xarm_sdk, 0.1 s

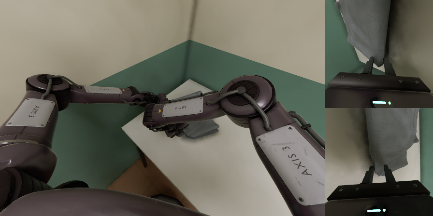R 501 -7 61, 43 -44 -78, 47 -63 62, 30. L 668 128 60, 60 -44 -67, -37 59 -72, 30. Base. Head 14 49. Camera 132 22 645, 64 16 -75, 25 -97 0
right.set_servo_cartesian([500.7, -6.5, 61.0, 141.8, -3.6, 39.7])
right.set_gripper_position(234)
left.set_servo_cartesian([667.5, 128.1, 60.1, -133.1, 11.3, -136.5])
left.set_gripper_position(232)
base.move(0.0, 0.0, 0.0)
head.move(14.3, 48.7)

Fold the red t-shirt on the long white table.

right.set_servo_cartesian([496.9, -2.9, 67.3, 142.3, -4.9, 40.1])
left.set_servo_cartesian([662.8, 131.5, 65.0, -133.1, 11.3, -136.5])
